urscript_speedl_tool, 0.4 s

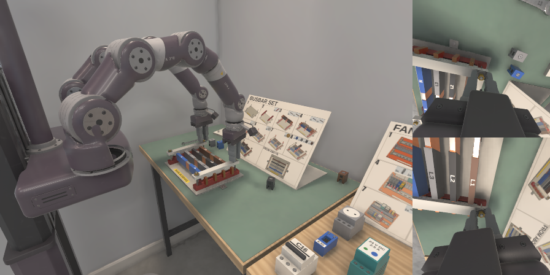R 90 416 794, 0 100 1, 62 -1 78, 21. L -39 416 1002, 1 100 1, 82 -1 58, 21. Base. Camera 1361, -2 38 92, 100 6 0

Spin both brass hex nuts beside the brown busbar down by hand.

speedl(in_tool([0.000, 0.000, 0.000, 0.00, 0.00, -1.38]), a=5) # right
rq_move(198) # right
speedl(in_tool([-0.002, 0.001, 0.000, 0.01, 0.01, -1.39]), a=5) # left
rq_move(200) # left
set_base([0.000, 0.000, 0.000])
